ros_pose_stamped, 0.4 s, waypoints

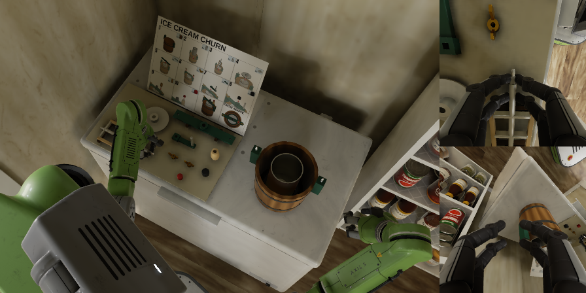R 573 -243 277, 27 36 -89, -80 60 0, 22, tips 18 -19 147, 18 19 147, -18 19 147, -18 -19 147. L 391 443 33, 0 -1 -100, -97 -23 0, 1, tips 18 9 145, 18 -8 146, -18 -10 146, -18 10 146. Base. Camera 97 -167 1370, 32 29 -90, 66 -75 0
right_pose: {position: {x: 0.5730, y: -0.2429, z: 0.2768}, orientation: {x: -0.433, y: 0.870, z: 0.104, w: 0.209}}
right_gripper: {position: 0.0217}
right_thumb: {thumb_x: 0.0184, thumb_y: -0.0188, thumb_z: 0.1466}
right_index: {index_x: 0.0184, index_y: 0.0189, index_z: 0.1467}
right_middle: {middle_x: -0.0184, middle_y: 0.0189, middle_z: 0.1467}
right_ring: {ring_x: -0.0184, ring_y: -0.0189, ring_z: 0.1467}
left_pose: {position: {x: 0.3911, y: 0.4427, z: 0.0329}, orientation: {x: 0.785, y: -0.620, z: 0.003, w: 0.003}}
left_gripper: {position: 0.0009}
left_thumb: {thumb_x: 0.0183, thumb_y: 0.0085, thumb_z: 0.1451}
left_index: {index_x: 0.0184, index_y: -0.0083, index_z: 0.1458}
left_middle: {middle_x: -0.0184, middle_y: -0.0103, middle_z: 0.1460}
left_ring: {ring_x: -0.0184, ring_y: 0.0102, ring_z: 0.1462}
base: {forward: 0.0000, left: 0.0000, turn_left: 0.000}

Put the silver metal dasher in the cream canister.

right_pose: {position: {x: 0.5729, y: -0.2434, z: 0.2766}, orientation: {x: -0.433, y: 0.871, z: 0.103, w: 0.210}}
right_gripper: {position: 0.0216}
right_thumb: {thumb_x: 0.0184, thumb_y: -0.0187, thumb_z: 0.1466}
right_index: {index_x: 0.0184, index_y: 0.0192, index_z: 0.1468}
right_middle: {middle_x: -0.0184, middle_y: 0.0192, middle_z: 0.1468}
right_ring: {ring_x: -0.0184, ring_y: -0.0193, ring_z: 0.1468}
left_pose: {position: {x: 0.4013, y: 0.4265, z: 0.0671}, orientation: {x: 0.714, y: -0.696, z: -0.080, w: 0.012}}
left_gripper: {position: 0.0000}
left_thumb: {thumb_x: 0.0183, thumb_y: -0.0211, thumb_z: 0.1254}
left_index: {index_x: 0.0184, index_y: 0.0334, index_z: 0.1133}
left_middle: {middle_x: -0.0184, middle_y: 0.0326, middle_z: 0.1131}
left_ring: {ring_x: -0.0184, ring_y: -0.0335, ring_z: 0.1132}
base: {forward: -0.0004, left: 0.0002, turn_left: 0.000}
